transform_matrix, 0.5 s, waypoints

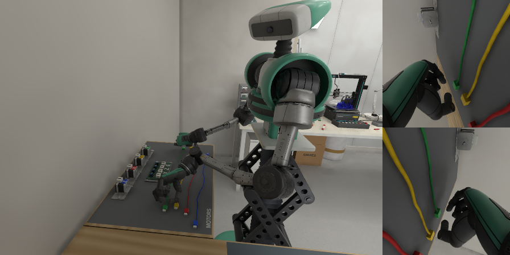R 416 -269 24, 0 -80 -60, 100 0 -1, 11, tips 17 29 106, 18 65 107, 6 44 74, -10 41 67, -21 39 60. L 417 258 27, 0 80 -60, -100 0 1, 11, tips 17 -28 107, 17 -66 108, 6 -43 74, -10 -40 66, -22 -39 60. Base. Camera 269 892 562, 9 -94 -34, -99 -10 2
right matrix: -0.014 1.000 -0.004 0.416 0.603 0.005 -0.798 -0.269 -0.798 -0.014 -0.603 0.024; gripper: 0.011; thumb: 0.017 0.029 0.106; index: 0.018 0.065 0.107; middle: 0.006 0.044 0.074; ring: -0.010 0.041 0.067; little: -0.021 0.039 0.060
left matrix: -0.006 -1.000 -0.003 0.417 -0.602 0.002 0.798 0.258 -0.798 0.007 -0.602 0.027; gripper: 0.011; thumb: 0.017 -0.028 0.107; index: 0.017 -0.066 0.108; middle: 0.006 -0.043 0.074; ring: -0.010 -0.040 0.066; little: -0.022 -0.039 0.060
base: 0.000 0.000 0.000

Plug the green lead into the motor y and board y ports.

right matrix: -0.014 1.000 -0.003 0.418 0.604 0.006 -0.797 -0.270 -0.797 -0.013 -0.604 0.002; gripper: 0.003; thumb: 0.017 0.034 0.106; index: 0.018 0.059 0.108
left matrix: -0.006 -1.000 0.010 0.421 -0.604 0.012 0.797 0.261 -0.797 -0.002 -0.604 0.004; gripper: 0.002; thumb: 0.018 -0.033 0.107; index: 0.018 -0.058 0.108; ring: -0.010 -0.041 0.066; little: -0.021 -0.039 0.060
